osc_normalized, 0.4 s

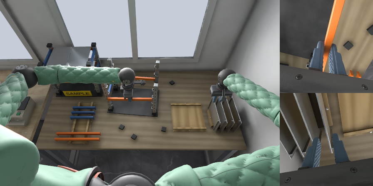R 712 -648 179, 1 -6 -100, -10 99 -6, 24. L 674 -126 180, 0 0 -100, -100 -8 0, 11. Base. Camera 51 -285 1107, 58 9 -81, 11 -99 -3

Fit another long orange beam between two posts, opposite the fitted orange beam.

[0.000, 0.000, 0.000, 0.000, 0.000, 0.000, 0.57, 0.007, -0.034, 0.003, 0.003, 0.003, 0.001, 0.99, 0.000, 0.000, 0.000]
